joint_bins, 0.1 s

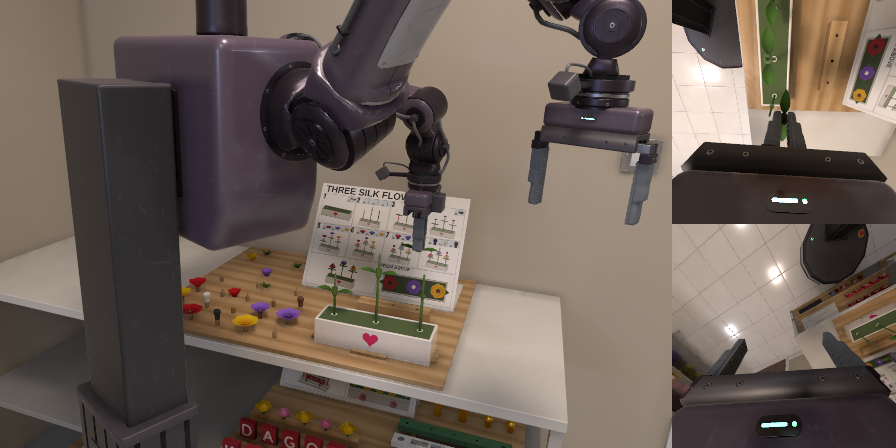R joints 27 138 -18 125 -77 43 111, 290 -440 457, 0 0 -100, 0 100 0, 110. L joints 103 -1 -112 77 -71 18 100, 493 -49 255, 0 0 -100, 93 37 0, 8. Torso joints 835. Base. Camera -395 -692 622, 68 68 -29, 71 -70 3

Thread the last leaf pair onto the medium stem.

128 128 128 128 128 128 128 255 128 124 128 124 128 129 131 13 128 128 128 128
